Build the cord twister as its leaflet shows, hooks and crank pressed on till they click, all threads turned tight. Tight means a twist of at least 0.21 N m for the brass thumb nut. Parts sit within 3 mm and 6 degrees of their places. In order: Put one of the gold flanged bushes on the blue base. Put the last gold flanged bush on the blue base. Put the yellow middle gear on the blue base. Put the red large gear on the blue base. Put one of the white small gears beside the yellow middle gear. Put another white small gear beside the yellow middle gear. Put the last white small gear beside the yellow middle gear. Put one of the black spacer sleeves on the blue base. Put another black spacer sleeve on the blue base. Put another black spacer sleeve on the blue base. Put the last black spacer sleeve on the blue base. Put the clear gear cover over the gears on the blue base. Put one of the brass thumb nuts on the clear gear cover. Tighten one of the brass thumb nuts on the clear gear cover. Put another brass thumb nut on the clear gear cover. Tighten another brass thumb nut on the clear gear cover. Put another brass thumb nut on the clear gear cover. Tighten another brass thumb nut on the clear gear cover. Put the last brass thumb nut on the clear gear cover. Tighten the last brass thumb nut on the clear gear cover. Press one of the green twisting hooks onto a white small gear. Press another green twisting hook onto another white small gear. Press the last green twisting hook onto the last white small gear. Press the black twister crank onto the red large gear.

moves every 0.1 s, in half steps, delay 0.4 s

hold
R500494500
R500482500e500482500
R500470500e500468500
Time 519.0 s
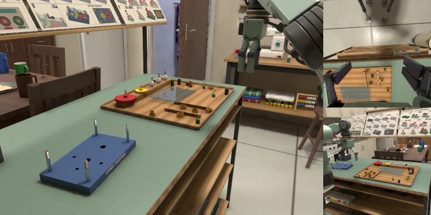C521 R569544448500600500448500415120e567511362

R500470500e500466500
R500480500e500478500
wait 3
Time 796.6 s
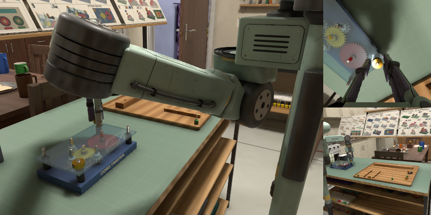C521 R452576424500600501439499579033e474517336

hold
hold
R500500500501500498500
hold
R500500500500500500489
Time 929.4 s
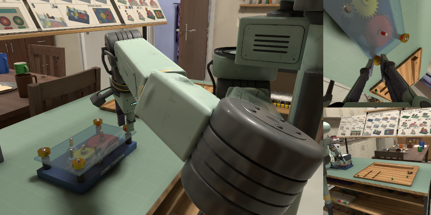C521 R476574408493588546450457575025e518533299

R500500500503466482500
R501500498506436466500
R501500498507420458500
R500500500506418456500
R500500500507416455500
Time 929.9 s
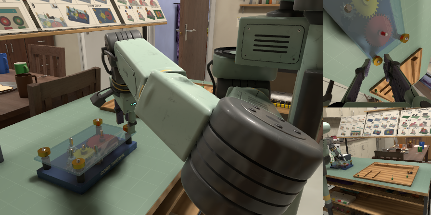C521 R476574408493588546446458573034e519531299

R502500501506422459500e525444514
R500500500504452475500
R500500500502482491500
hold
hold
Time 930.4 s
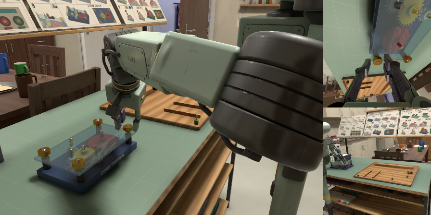C521 R476574408493588546402486511034e526515302

R499498502
R498498503500500500481
hold
hold
hold
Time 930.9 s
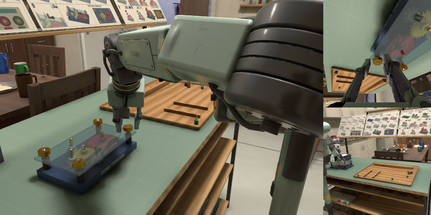C521 R476574409493588546400494497034e527513303

hold
hold
R500500500499504502500
R500500500498516509500
R500502500499528514500
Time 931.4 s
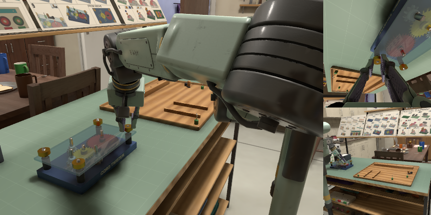C521 R476573409493588546400494496015e527513303

R500502500498534519500
R500502500497536520500
R499502502495536519500
R499502502497536518500
R497502500498536519500
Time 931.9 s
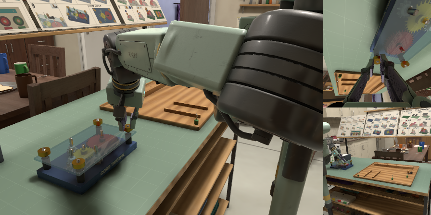C521 R476573409493588547402485514015e525517302

R498502499498536519500
R497502500497536520500
R497502500497536520500
R497502500497536520500
R497502500498536519500
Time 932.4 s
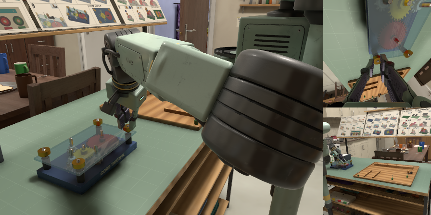C521 R476573409493588547416470545015e522524300

R499502502498536519500
R498502503497534520500e484526501
R498500503497534520500
R499500502497536520500
R499500502498536519500
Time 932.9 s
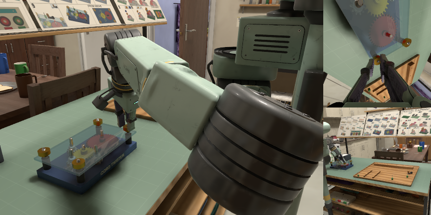C521 R476574408493588547445458572016e519531299

R498500503498536519500
R498500503498536519500
R498500503498536519500
R499500502498536519500
R499500502498534519500
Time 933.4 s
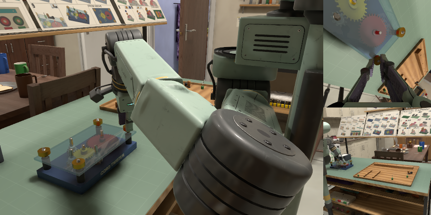C521 R476574408493589546476454585016e516538299

R500500503500522513500
hold
hold
R500500500500500500500
hold
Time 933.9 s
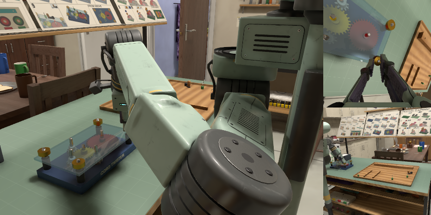C521 R476574408493589546508455589016e514543299

hold
hold
R500500500500500500519
hold
hold
hold
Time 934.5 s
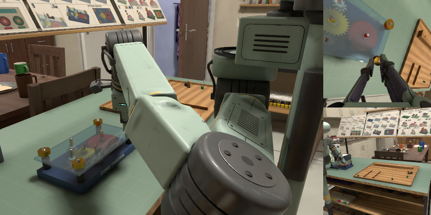C521 R476574408493589546509455589015e514543299

hold
hold
R500500500501498498500
R500500503503468482500
R500500503507432465500
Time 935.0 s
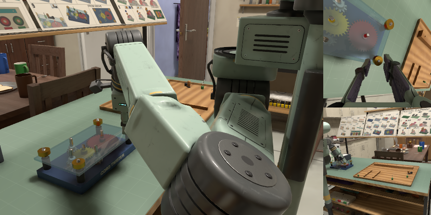C521 R476574408493589546509455589034e514543299

R500500503507412455500
R502500501508406450500
R500500500508406450500
R500500500508406450500
R500498500508404450500
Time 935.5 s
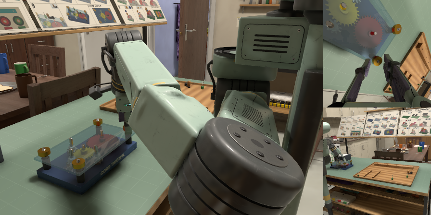C521 R476574409493588546464455581034e517535299

R500498500508410453500e530438513
R501500498506436466500
R500500500504472485500
hold
hold
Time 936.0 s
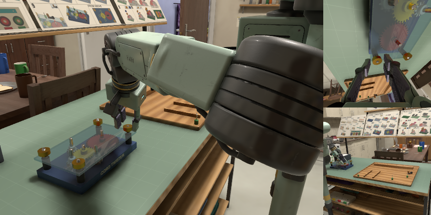C521 R476574409493589546403483517034e525517302

R500500500500502500481
hold
hold
hold
hold
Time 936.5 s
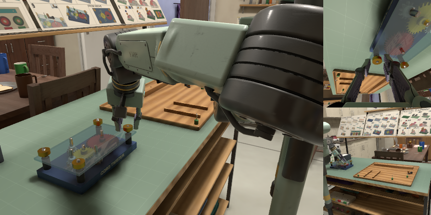C521 R476574409493588546401490504033e526515302

hold
R500500500499502502500
R500500500497532518500
R500502500494572538500
R498502499492594550500
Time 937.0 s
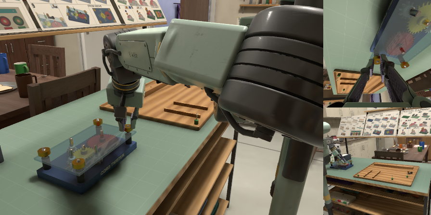C521 R476573409493588546401490505016e526515302

R497502500493598552500
R499502502493600552500
R499502502493598552500
R496502502493598552500
R498502503493596552500
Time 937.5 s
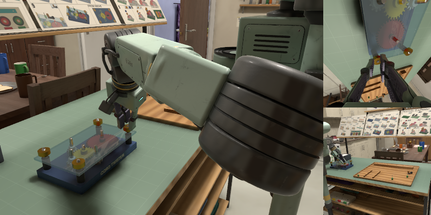C521 R476573408493588546438460567016e520528299

R498502503494578541500e472558504
R499504502496554528500
R499504502497538520500
R500504503498536519500
R500502503497536518500
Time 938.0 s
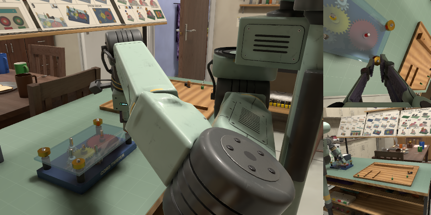C521 R476573408493588546519456588015e513545300

R499502502497534518500
R499504502498534519500
R499504502498536519500
R499502502498536519500
R498502503498534519500
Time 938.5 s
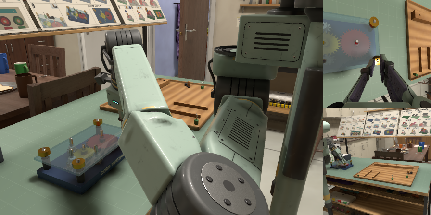C521 R476573409493588546554464576015e510550301

R500502503497534520500
R500502503497534518500
R499502502497534518500
R499502502498534519500
R500502503498536519500
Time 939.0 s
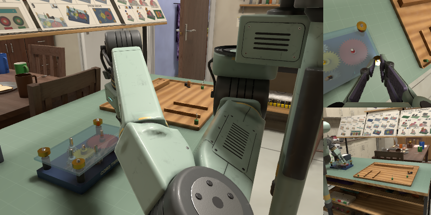C521 R476573409493588546581478555015e508555302

R500502503497536518500
R499502502497536518500
R499502502498536519500
R500502503498536519500
R500502503497534518500
